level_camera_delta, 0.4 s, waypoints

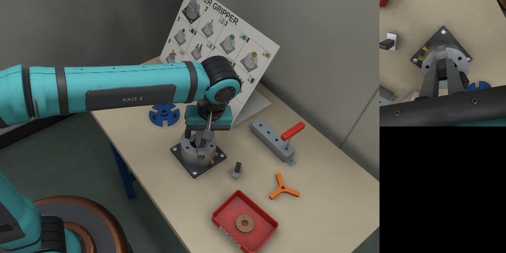R 36 721 515, -12 99 -1, -99 -12 -10, 14. Camera 840, 0 79 62, 100 0 0

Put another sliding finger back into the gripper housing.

R500506499500500500486
